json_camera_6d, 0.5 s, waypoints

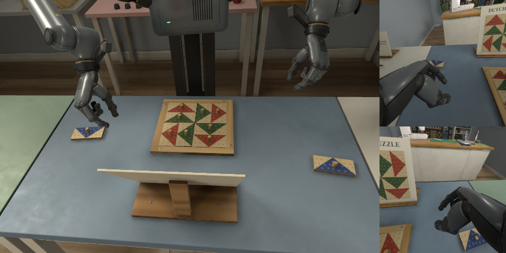R -231 -24 770, 53 72 46, -52 70 -50, 14, tips 17 25 124, 25 68 125, 6 43 74, -13 40 67. L 316 -133 808, -39 70 60, -35 -71 61, 15, tips 17 -25 124, 25 -68 125, 6 -43 75, -13 -40 66. Camera 620, -7 -72 -69
{"right": {"position": [-0.231, -0.024, 0.770], "rotation": [0.672, -0.025, -0.740, -0.518, 0.697, -0.495], "gripper": 0.014, "thumb": [0.017, 0.025, 0.124], "index": [0.025, 0.068, 0.125], "middle": [0.006, 0.043, 0.074], "ring": [-0.013, 0.040, 0.067]}, "left": {"position": [0.316, -0.133, 0.808], "rotation": [-0.855, -0.028, -0.519, -0.346, -0.714, 0.609], "gripper": 0.015, "thumb": [0.017, -0.025, 0.124], "index": [0.025, -0.068, 0.125], "middle": [0.006, -0.043, 0.075], "ring": [-0.013, -0.040, 0.066]}}

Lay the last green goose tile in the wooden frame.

{"right": {"position": [-0.304, -0.005, 0.741], "rotation": [0.674, -0.026, -0.739, -0.518, 0.696, -0.497], "gripper": 0.015, "thumb": [0.017, 0.025, 0.124], "index": [0.026, 0.068, 0.125], "middle": [0.006, 0.043, 0.075], "ring": [-0.013, 0.040, 0.067]}, "left": {"position": [0.316, -0.133, 0.808], "rotation": [-0.855, -0.027, -0.518, -0.346, -0.713, 0.609], "gripper": 0.015, "thumb": [0.017, -0.024, 0.124], "index": [0.026, -0.069, 0.125], "middle": [0.006, -0.043, 0.074], "ring": [-0.013, -0.040, 0.066]}}
